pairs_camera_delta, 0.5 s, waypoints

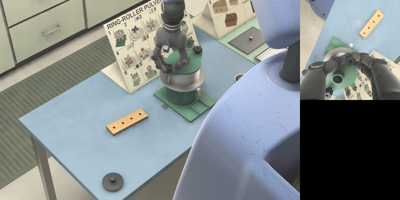R 71 -123 1736, -2 70 71, -95 -24 21, 19, tips 0 -23 176, 15 15 177, -15 23 178. Base. Camera 1360, 1 -70 -71

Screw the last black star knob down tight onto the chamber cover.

position x=-1 y=-1 z=+1 rotation rx=-0.8 ry=+30.0 rz=+30.5 grip=-15 thumb thumb_x=+0 thumb_y=+10 thumb_z=-4 index index_x=+0 index_y=-7 index_z=-3 middle middle_x=+0 middle_y=-11 middle_z=-4 | base forward=+0 left=+0 turn_left=+0.0
